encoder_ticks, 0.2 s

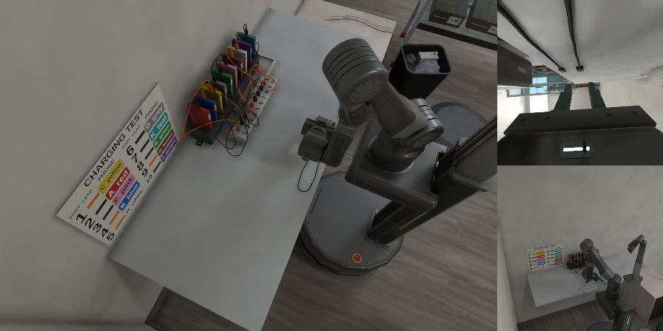R joints -43 51 128 -48 61 -1, 319 -15 53, 2 -87 -49, 100 2 0, 32. Torso joints 485. Base. Camera 276 705 991, 20 -41 -89, -90 -44 0
1557,2631,3504,1506,2741,2037,32,485,0,0,2048

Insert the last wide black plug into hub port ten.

1562,2636,3505,1499,2734,2042,32,485,0,0,2048
